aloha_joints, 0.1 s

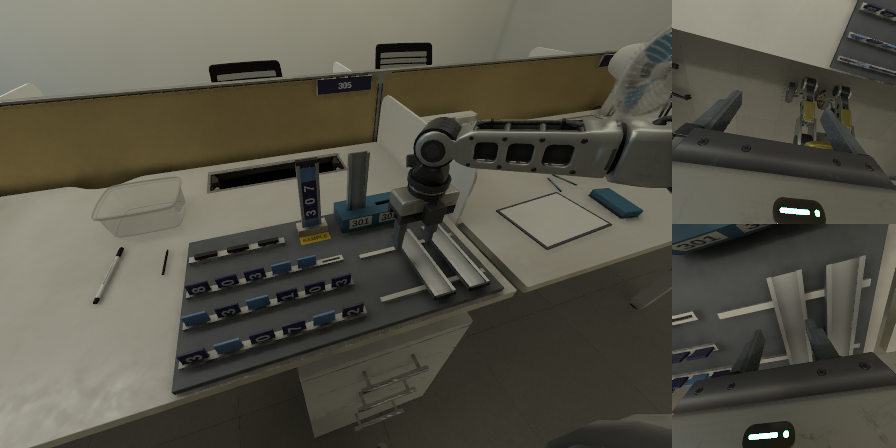R joints 91 59 -102 102 88 -79 42, 440 -293 68, 0 0 -100, 0 -100 0, 57. L joints 143 79 -106 125 120 -113 50, 280 320 303, 0 0 -100, 0 -100 0, 110. Torso joints 320. Base. Head -18 42. Camera 120 -26 460, 71 -23 -67, -31 -95 0
[2.496, 1.380, -1.858, 2.179, 2.089, -1.972, 0.881, 1.00, 1.585, 1.037, -1.777, 1.773, 1.542, -1.382, 0.733, 0.52, 0.320, 0.000, 0.000, 0.000, -0.313, 0.734]

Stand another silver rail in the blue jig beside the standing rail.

[2.496, 1.380, -1.858, 2.178, 2.089, -1.972, 0.881, 1.00, 1.569, 1.002, -1.779, 1.671, 1.652, -1.490, 0.657, 0.52, 0.320, 0.000, 0.000, 0.000, -0.313, 0.734]
